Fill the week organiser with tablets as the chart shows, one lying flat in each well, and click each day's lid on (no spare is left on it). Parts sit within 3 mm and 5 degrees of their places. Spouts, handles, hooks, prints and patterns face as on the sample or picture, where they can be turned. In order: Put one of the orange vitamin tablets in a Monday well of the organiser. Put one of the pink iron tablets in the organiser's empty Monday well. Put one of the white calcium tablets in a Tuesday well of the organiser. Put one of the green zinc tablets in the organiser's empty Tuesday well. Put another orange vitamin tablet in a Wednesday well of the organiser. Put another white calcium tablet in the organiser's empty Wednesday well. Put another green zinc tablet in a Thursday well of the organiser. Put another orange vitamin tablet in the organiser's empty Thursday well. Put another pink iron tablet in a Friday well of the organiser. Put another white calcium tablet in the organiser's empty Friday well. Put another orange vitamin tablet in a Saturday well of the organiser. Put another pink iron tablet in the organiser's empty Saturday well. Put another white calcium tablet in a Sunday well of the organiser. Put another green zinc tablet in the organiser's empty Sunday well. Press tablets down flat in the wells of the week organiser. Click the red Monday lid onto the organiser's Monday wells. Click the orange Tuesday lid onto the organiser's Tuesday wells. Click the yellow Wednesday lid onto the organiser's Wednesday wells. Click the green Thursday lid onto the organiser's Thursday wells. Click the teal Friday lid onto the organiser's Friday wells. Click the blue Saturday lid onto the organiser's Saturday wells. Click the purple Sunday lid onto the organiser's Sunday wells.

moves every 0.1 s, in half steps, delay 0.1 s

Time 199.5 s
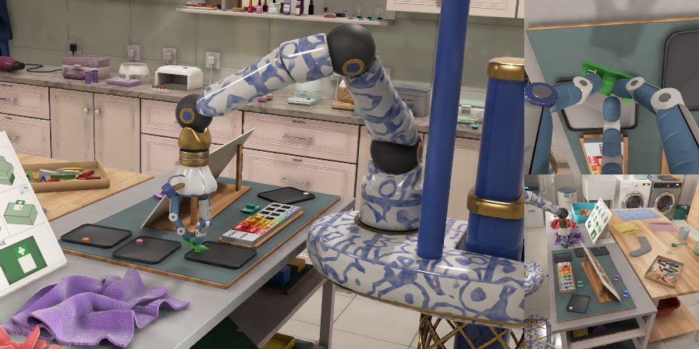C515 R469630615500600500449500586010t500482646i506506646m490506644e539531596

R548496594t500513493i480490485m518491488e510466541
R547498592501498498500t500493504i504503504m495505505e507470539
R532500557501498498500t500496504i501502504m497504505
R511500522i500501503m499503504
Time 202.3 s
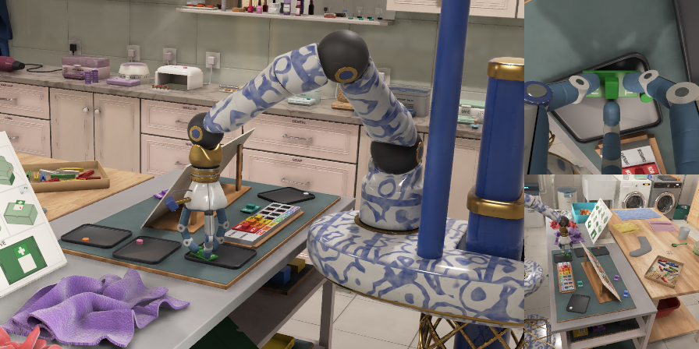C515 R473641622500600500477500597027t500478646i518510646m481511646e536536594

Rt500508497i489494495m511493495
Rt500512495i484491492m516491491
R501500503t500516492i480488487m520489487
R502496501t500511495i485491491m515492491
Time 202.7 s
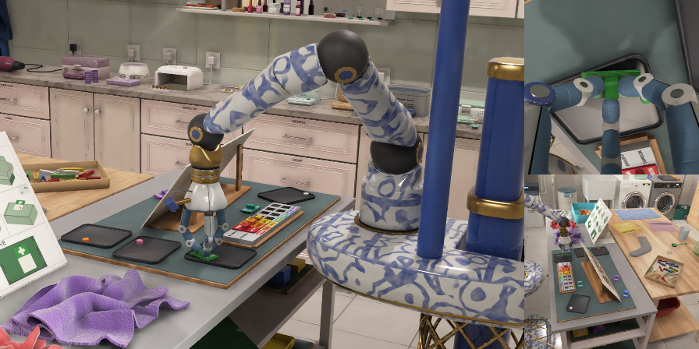C515 R473642622500600500477500597013t500484643i512507643m488506643e536536594

R500496500t500507497i489493494m510495495
Rm510496495
hold
R500496500
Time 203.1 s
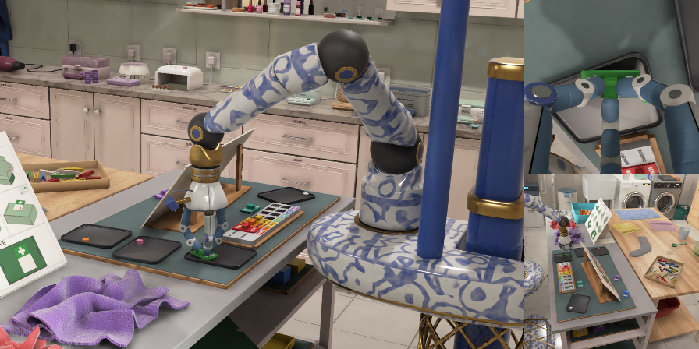C515 R473641622500600500477500597011t500485644i511507643m489505643e536535594

R500482500
R503464504
R512446524500496500500
R525440547500488500500
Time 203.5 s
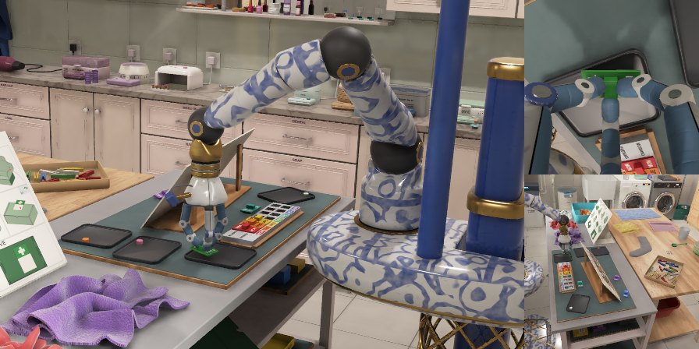C515 R473639622500600500477500597011t500485644i511507643m489505643e538533595

R538458571500486500500t500509496i488492493m511496494e521460538
R546480589500484500500t500511494i486491490m514494492e509466543
R549494597500484500500t500513493i483489488m516493490e502468548
R550498600500484500500t500513493i482489487m517492489
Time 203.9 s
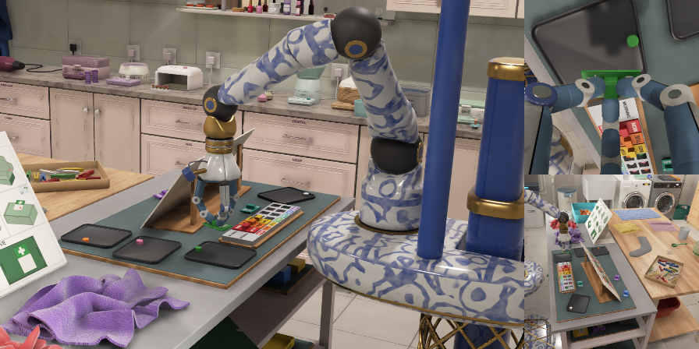C515 R481629636499600500468500595011t500485644i511507643m489505643e542525603

R552500601501484498500t500513493
R552500601501484498500
R550500600500484500500
R551500598502484501500e495484554
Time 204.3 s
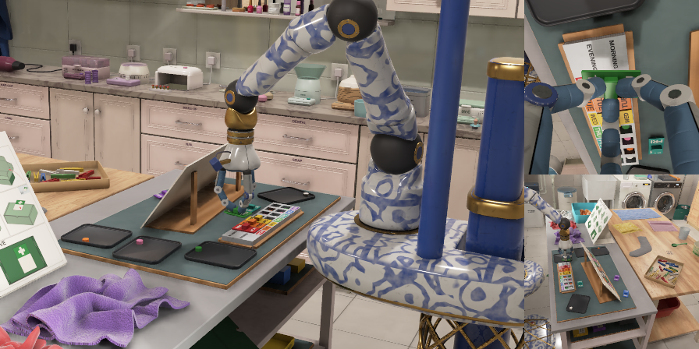C515 R492629658500600499457501590010t500485643i511507643m489505643e542518616

R550500595503486499500
R545502588503486499500
R534516569500488500500
R522530545500492500500
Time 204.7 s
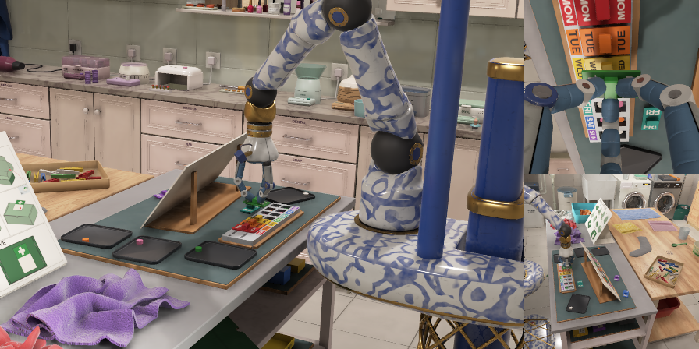C515 R502629678500600500447500585010t500485643i511507643m489505643e541515628

R509534522503496499500t500511494i486490490m514495492
R504528506t500512494i484489489m515494491
R502516501t500511494i486490490m514495492
R500504500500500500500t500507496i490492493m509497495
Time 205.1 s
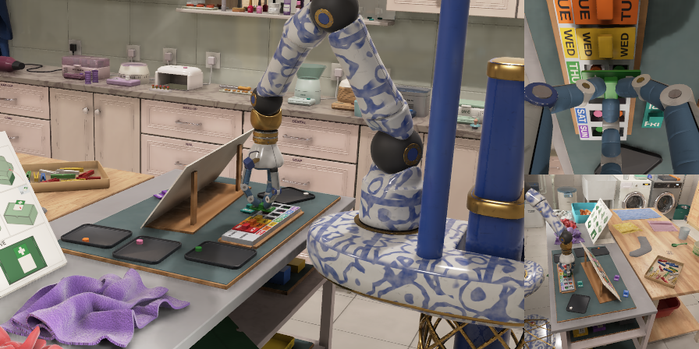C515 R505635684500600500443500582010t500485643i511507643m489505643e535516633

hold
hold
R505504496500504500500
R508510493500506500500
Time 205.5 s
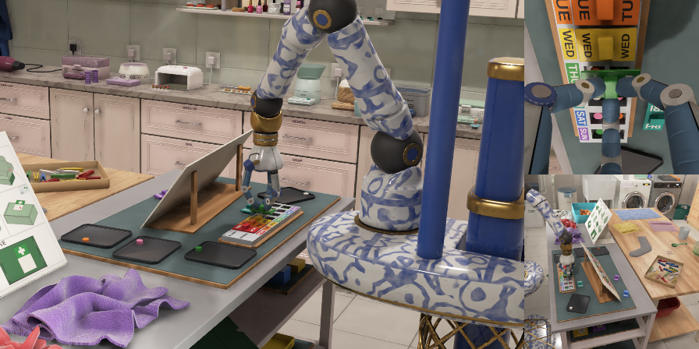C515 R505636684500600500443500582011t500485643i511506643m489506643e534517633

R505512496500506500500
R501510498
R500508500500500500500
R500506500
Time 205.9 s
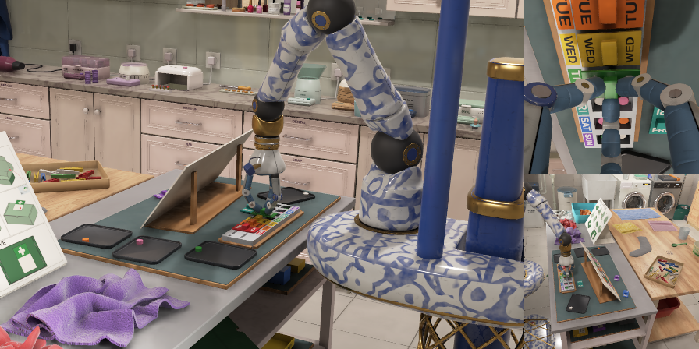C515 R506638683500600500447500585011t500485643i511506643m489506643e533517633

R500506500
R500506500
R500508500t500509496i488492492m510496495
R500510500t500511495i486490491m513494493
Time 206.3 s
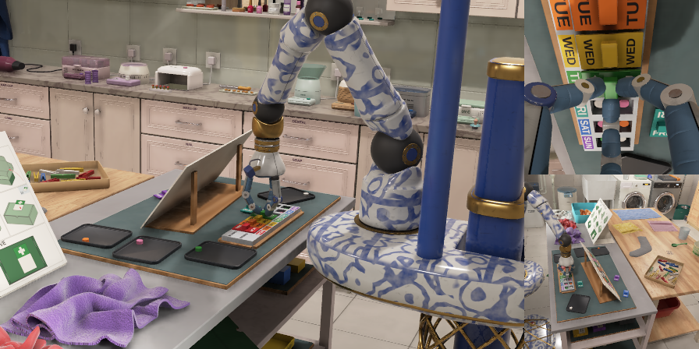C515 R506639683500600500446500584011t500485643i511506643m489506643e533518633

R498510499t500513494i484489489m515493491
R498512499t500513493i482489488m517491488
R498514499
R498518499t500513494m517491489
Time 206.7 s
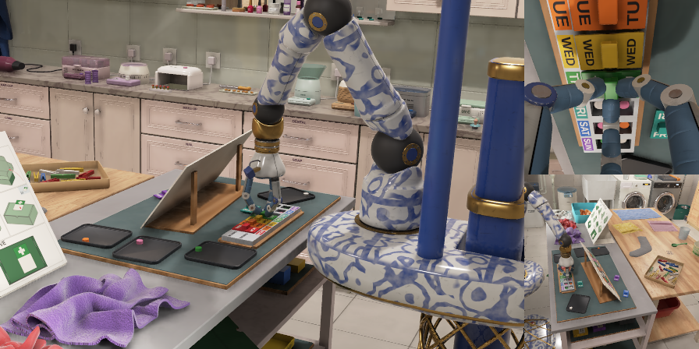C515 R506640683500600500446500584010t500485643i511507643m489506642e532518634

hold
hold
hold
R498510499t500506497i491494495m509495495
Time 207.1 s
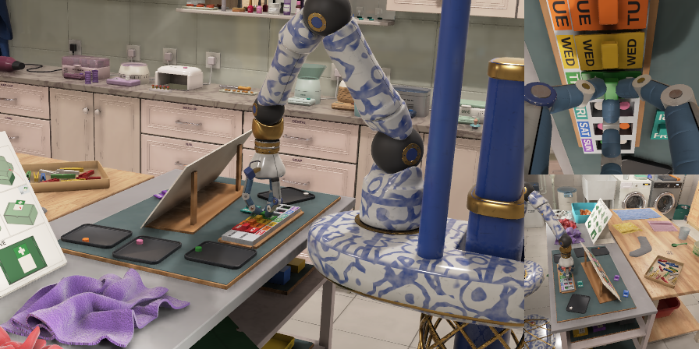C515 R506640683500600500446501584010t500486642i511507642m489506642e531518634

R498504499t500500499i499500500m501500500
R498502499t500500499i499500500m501500500
R499500497t500501500i499500500m501500500
Ri499500500m501500500
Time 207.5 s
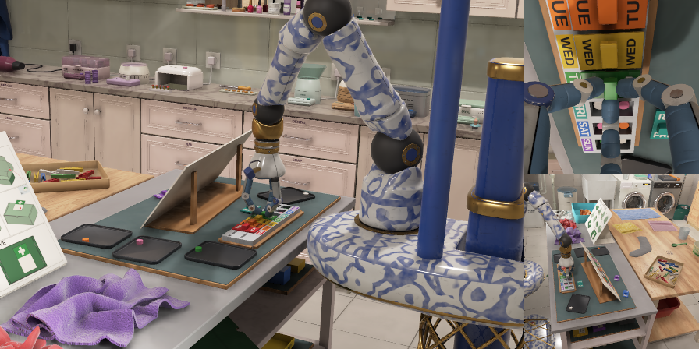C515 R506640683500600500446500584012t500484642i511507643m488506643e532518634

R500498500
R500486500500494500500
R499472502500486500500i499498499m502499499e521488495
R498464513500464500500t500502499i499498499m503499499e526486507
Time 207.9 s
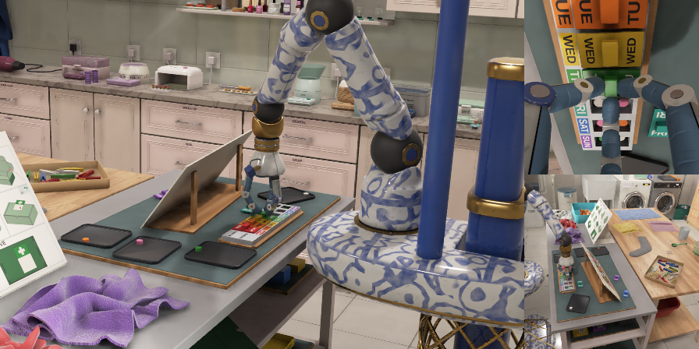C515 R506638683500600500444500583012t500485643i511508643m488506643e533517634

R493468526499442502500t500498501i504501501m497502501e524484524
R494478537499430502500t500495503i506503503m494504503e512490533
R492486541500428500500t500494503i506504503m493504503
R491490543500428500500i505503503m495503503
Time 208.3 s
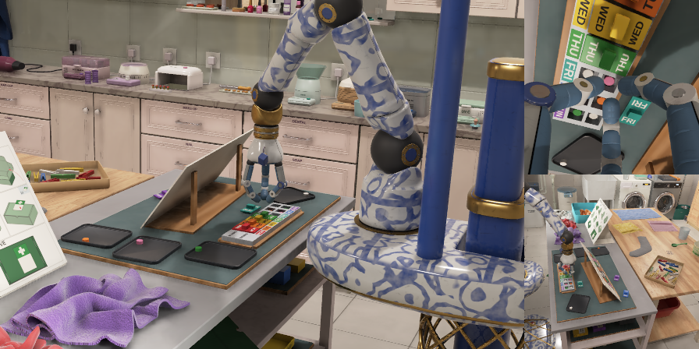C515 R505632689500600500414500552018t500482645i515509644m485508644e538515638

R491494545500430500500t500497501
R492496546501430503500t500498501m498501501
R491496545501428503500m499501500
R491496545500428500500i501500500
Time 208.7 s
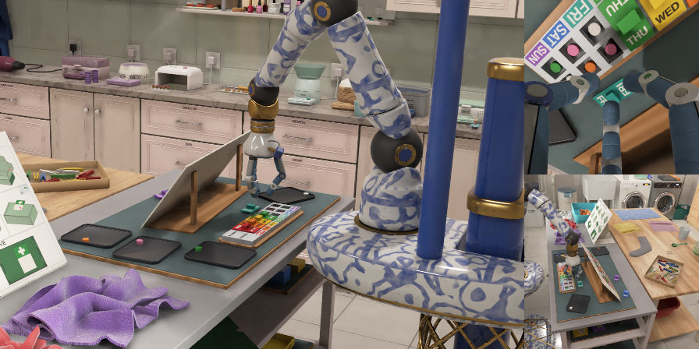C515 R503631698500600500400500502026t500478646i518511647m482510646e537515646

R489498544500430500500
R481510533499436502500
R477522522501444503500e473516522
R482526513502466501500
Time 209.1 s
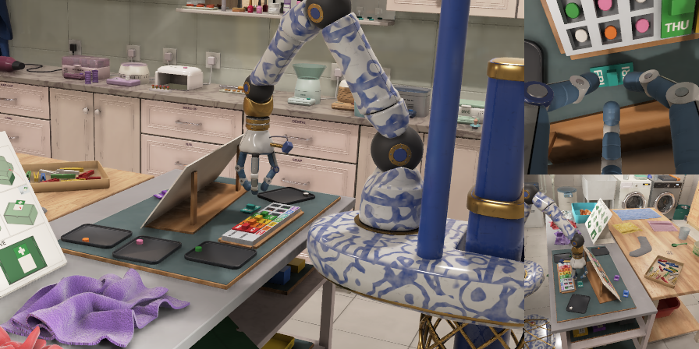C515 R500632706500600499411500454027t500478646i519511647m481511646e534516654

R491522504
R499514502
hold
R500500500
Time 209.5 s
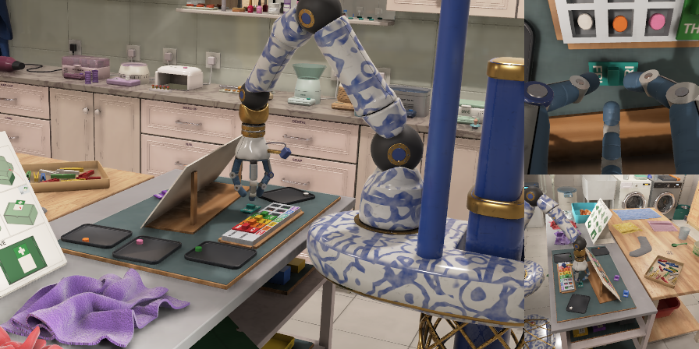C515 R498636707500600500416500445028t500478646i519511647m481511646e530519656

hold
R498500499
R496510500
R494522499500498500500
R496528498
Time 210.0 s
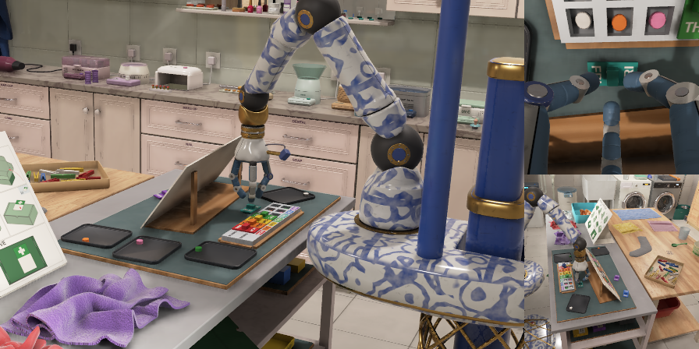C515 R497638707500600500416500445028t500478646i519511647m481511646e529520656

R500526500
R500518500
R498512499
R500506500
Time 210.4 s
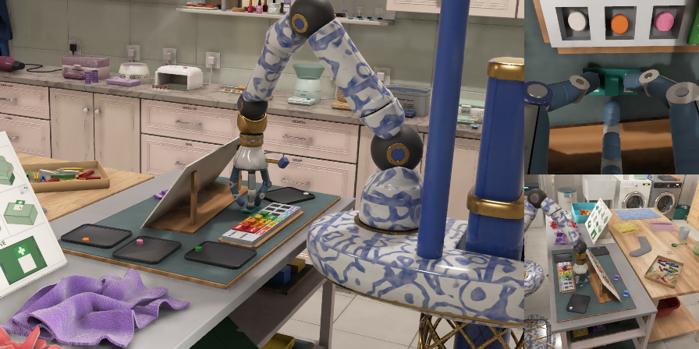C515 R497642707500600500417500445028t500478646i519511647m481511646e526522658

hold
hold
R500500500t500504500i496498500m504498500
hold
Rt500504500i496498500m504498500
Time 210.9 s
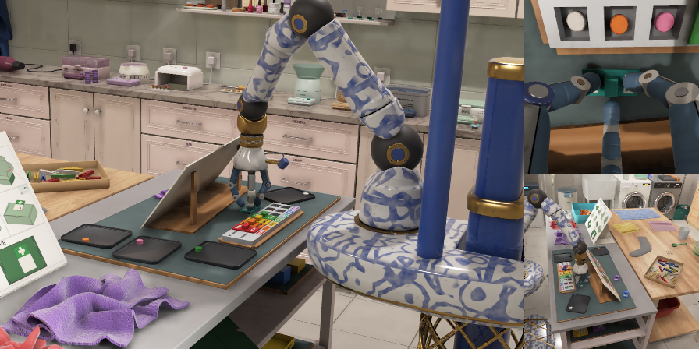C515 R497643707500600500417500445024t500480646i518510647m483510646e526522658

Rt500504500i496497500m504498500
Rt500504500i496497500m504498500
R500496500t500504500i496497500m504498500
R500484500t500499500i495497500m504497500
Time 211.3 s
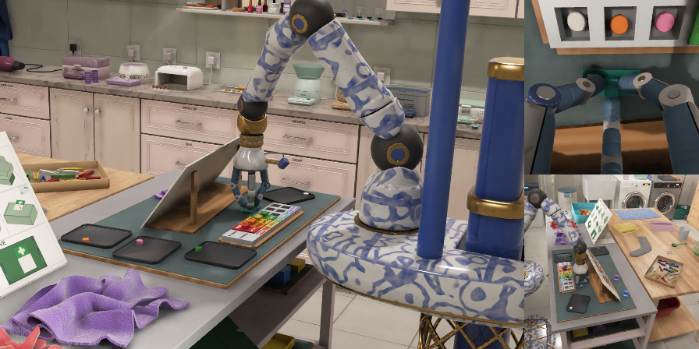C515 R497642707500600500417500445015t500484647i514508647m487508647e526522658

R502468501500502500500t500501499i498499499m501499499
R508448497500510500500t500509496i489494493m510494494
R515438492500520500500t500518491i481489486m519490487
R521452486500540500500t500522487i475485481m524486482
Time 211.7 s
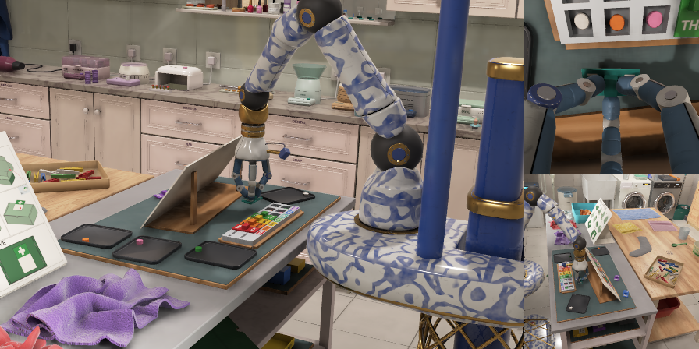C515 R498636707500600500415500447012t500484646i512507647m489506646e530519656

R522474484498558499500t500521488i477484482e519488472
R520488479499566497500m523488484
R518494473501568498500i478484483
R517496471501568498500m522488484
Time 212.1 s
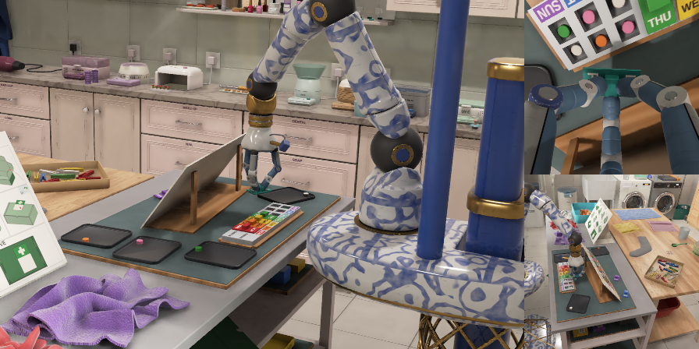C515 R503629703500600500401500488009t500486646i510507646m491505645e536515650

R517498471498570499500
R515500472498568499500e504498471
R516502470501568498500
R516504470501568498500i478483483
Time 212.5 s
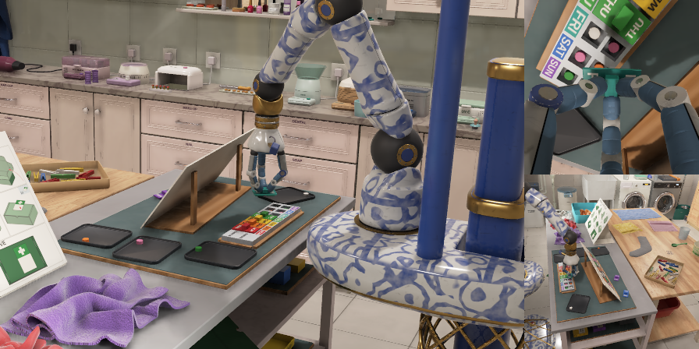C515 R506628697500600500408500538009t500487646i510507646m491505645e539514644

R514508473499568497500
R509520482498562499500
R505530489500554500500
R502530496500532500500
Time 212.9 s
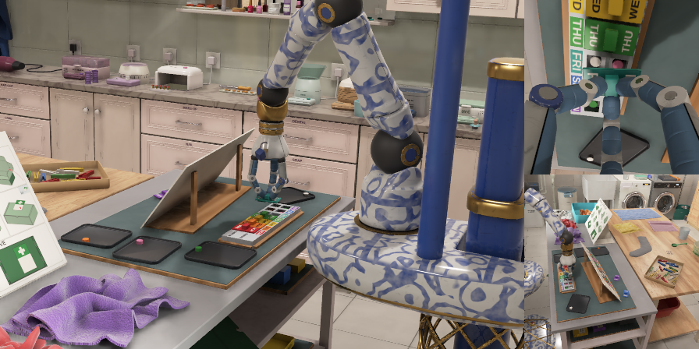C515 R509632692500600500436500577009t500486646i510507646m491505645e538514638

R501524498
R500512500t500518490i481483485m519489487
Rt500514493i486485489m515492491
R500500500500500500500
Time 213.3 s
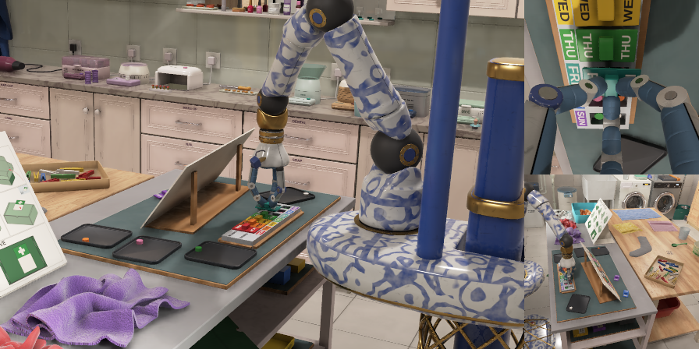C515 R509636691500600500443500582009t500486646i510507646m491505645e534517638

hold
Rt500515492i485486489
R504504500
R509508500t500517491i484485488m516491490e494502499
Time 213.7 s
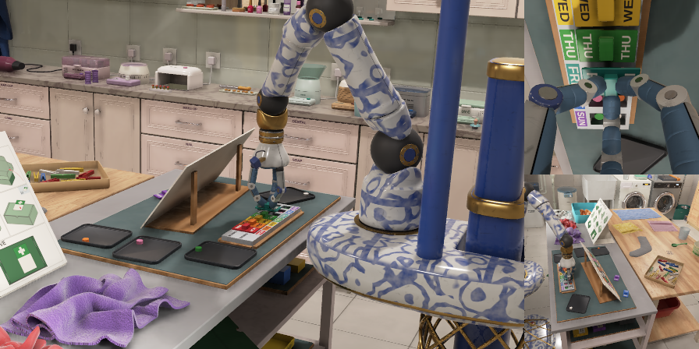C515 R509636691500600500443500582009t500486646i511506646m491505645e534517638

R506510501i483485488
R503510499i483485487m516491489
R500510500t500518490i482484486m517490489
R500508500
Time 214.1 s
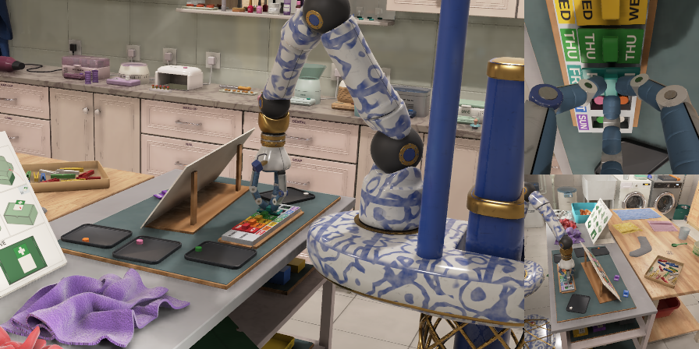C515 R510638691500600500443500582009t500486646i511506646m491505645e532517639

R500506500i481484485m517490488
R500506500t500519489m518489488
R500508500t500521488i479482483m520488485
R500512500i478482483
